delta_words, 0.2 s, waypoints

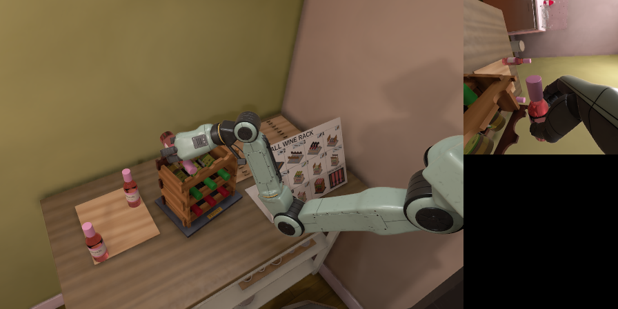R -132 689 714, -49 65 58, -81 -9 -58, 39, tips 20 28 149, 31 85 150, 8 87 150, -14 52 67. Base. Camera 1012, 4 70 72, 100 -6 0

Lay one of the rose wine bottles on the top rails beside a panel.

R right 4 down 6 away 9 tipaway 4 ccw 5 tipright 1 close 15t502534489i498483496m499483494r500500500 B500500500
